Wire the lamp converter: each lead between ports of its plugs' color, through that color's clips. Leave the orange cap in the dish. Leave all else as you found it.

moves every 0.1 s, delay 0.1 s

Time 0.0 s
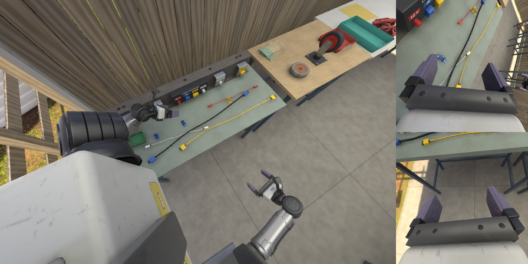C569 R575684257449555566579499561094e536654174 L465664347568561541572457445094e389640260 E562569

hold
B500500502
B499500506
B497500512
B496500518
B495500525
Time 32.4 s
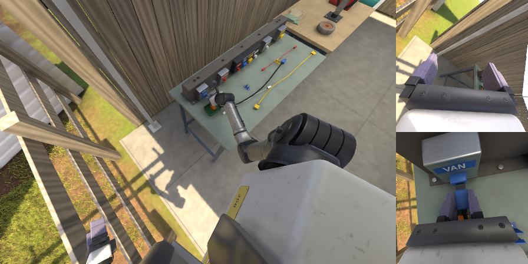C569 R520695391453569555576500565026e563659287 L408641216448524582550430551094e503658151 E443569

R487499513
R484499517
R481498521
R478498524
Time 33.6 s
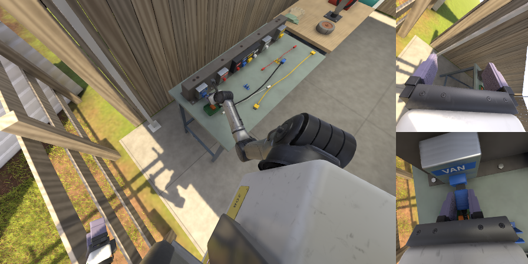C569 R520695391455572552576500565026e561658289 L408641216448524582550430552094e503658151 E443569

R496497505
R496497504
R497497503
hold
R498498502
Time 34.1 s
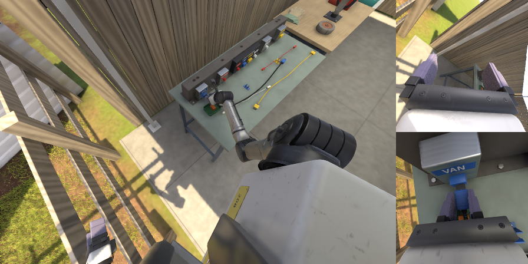C569 R520695391454572553576500565026e561659288 L408640216448524582550430552094e503658151 E443569

R499499502
R500499501
R501499499
R503499497
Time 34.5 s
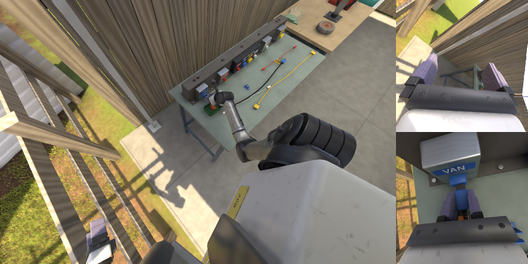C569 R520695391454571554576500565026e562659288 L408640216448524582550430551094e503658151 E443569

R506500494
R507501492
R505501494
R502500497
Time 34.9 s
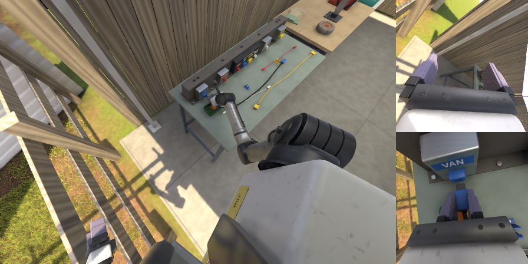C569 R522695389454571553576500565026e564659285 L408641216448524582550430551094e503658151 E443569

hold
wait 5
R499500500
hold
hold
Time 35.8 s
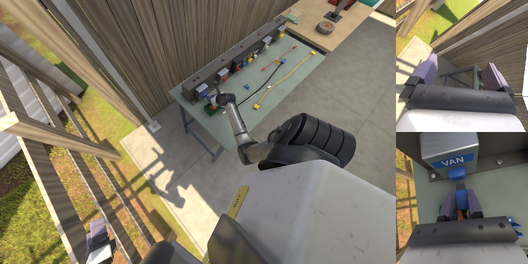C569 R522695389454571554576500565026e563659285 L408640216448524582550430551094e503658151 E443569

hold
R497501502
R495502504499500499500
R493501506499499499500
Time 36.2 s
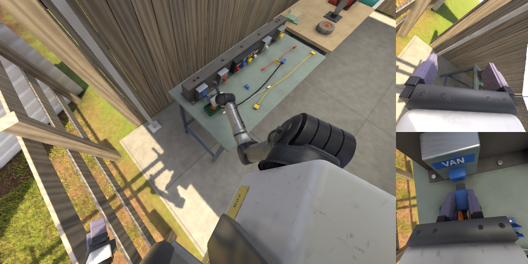C569 R521695390454571553575500566026e563659286 L408640216448524582550430551094e503658151 E443569

R493501506
R492500507
R491500509
R490500510
